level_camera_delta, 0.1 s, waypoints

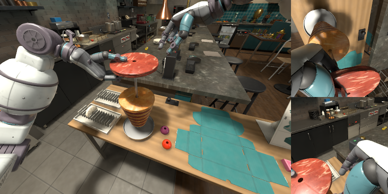R 81 121 438, -54 82 -19, -33 0 94, 30, tips 21 23 153, 22 93 155, 8 54 92. L -87 174 394, 99 -10 8, -10 -100 -1, 11, tips 22 -40 153, 31 -71 155, 6 -72 154. Base. Head 6 41. Camera 624, 0 66 75, 100 0 0

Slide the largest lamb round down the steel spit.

R500500499500500500501t500500500i500500500m500500500 L500509496500500499489t504471489i498520492m500509496 B500500500 E501500
